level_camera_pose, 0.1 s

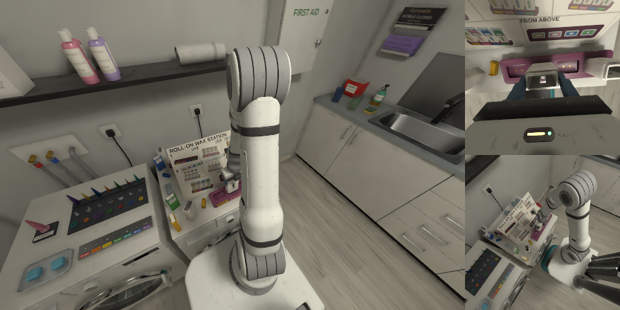R -1 659 469, -7 99 14, 88 -1 48, 64. Base. Camera 787, 0 71 70, 100 0 0
R500665367493599514588499548064 B500500500

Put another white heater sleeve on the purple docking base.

R500665367493599514587499549054
